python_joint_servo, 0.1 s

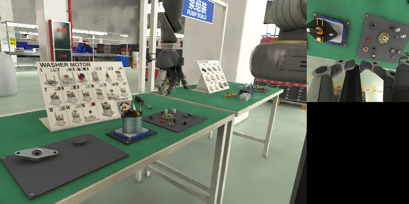R joints -30 43 -51 128 46 42 25, 459 -117 155, 0 -4 -100, -16 -99 4, 13, tips 0 -19 158, 30 122 160, 0 17 161, -30 125 157. Torso joints 880. Base. Camera 184 688 328, 37 -90 -24, -92 -39 5
arm.servo_j([-0.525, 0.746, -0.896, 2.228, 0.798, 0.739, 0.442])
arm.gripper.move(0.013)
arm.move_thumb(0.000, -0.019, 0.158)
arm.move_index(0.030, 0.122, 0.160)
arm.move_middle(0.000, 0.017, 0.161)
arm.move_ring(-0.030, 0.125, 0.157)
torso.move(0.880)
base.move(0.000, 0.000, 0.000)

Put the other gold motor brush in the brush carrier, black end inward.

arm.servo_j([-0.408, 0.737, -0.856, 2.263, 0.828, 0.660, 0.291])
arm.move_thumb(0.000, -0.020, 0.159)
arm.move_index(0.030, 0.126, 0.156)
arm.move_middle(0.000, 0.018, 0.160)
